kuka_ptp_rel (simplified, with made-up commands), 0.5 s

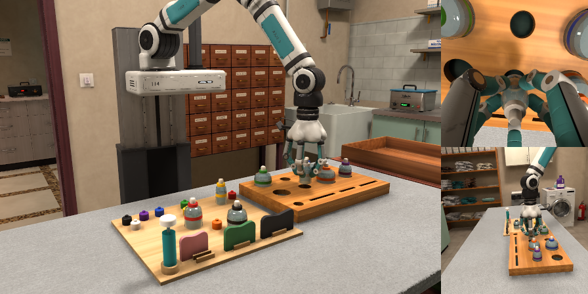R joints -26 54 90 0 36 -24, 581 260 81, 0 0 -100, 64 77 0, 30, tips 0 -22 146, 22 -7 146, 14 19 146, -13 19 146, -21 -7 146. Torso joints 857. Base. Camera 1358 -375 382, -88 42 -23, 43 90 -1

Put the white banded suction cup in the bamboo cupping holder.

PTP_REL {A1 0.02, A2 2.83, A3 -1.30, A4 -0.05, A5 -1.34, A6 0.01}
GRIP(14.9)
